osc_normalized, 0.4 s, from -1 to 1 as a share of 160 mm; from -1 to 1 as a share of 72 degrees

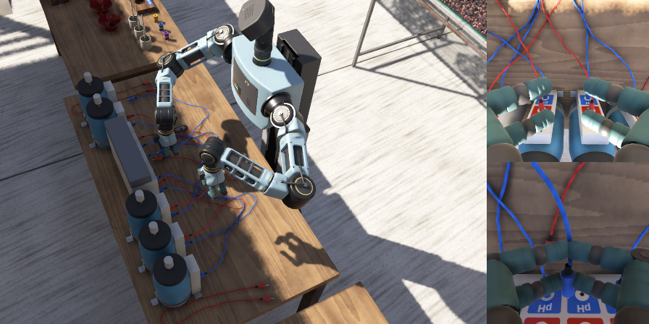R 429 -54 78, 3 -1 -100, 0 100 -1, 0, tips 19 -5 107, 19 5 107, -19 11 107, -19 -12 107. L 382 290 242, 0 0 -100, 0 100 0, 26, tips 19 21 109, 19 -21 109, -19 -21 109, -19 21 109. Base. Camera 755 1123 1626, -30 -52 -80, -89 45 5

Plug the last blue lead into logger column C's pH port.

[0.145, 0.056, -0.204, 0.000, 0.000, 0.000, 1.00, 0.000, 0.000, 0.000, 0.000, 0.000, 0.000, 0.000, 0.000, 0.000, 0.000, 0.000, 0.000, 0.000, 0.000, 0.000, -0.002, 0.000, 0.000, 0.53, 0.000, 0.000, 0.000, 0.000, 0.000, 0.000, 0.000, 0.000, 0.000, 0.000, 0.000, 0.000, 0.000, 0.000, 0.000]
